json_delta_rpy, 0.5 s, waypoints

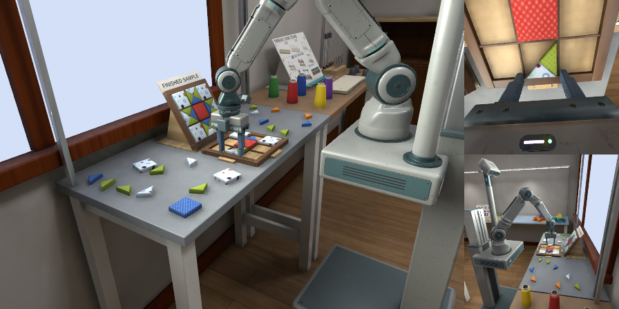R 437 286 870, 0 -1 -100, -100 -6 0, 63. Base. Camera -170 1061 1300, 56 -72 -41, -80 -60 -4

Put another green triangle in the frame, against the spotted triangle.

{"arm": {"position": {"x": 24.4, "y": 40.0, "z": 34.7}, "rotation": {"roll": 0.4, "pitch": 0.4, "yaw": -0.7}, "grip": 0.39}}
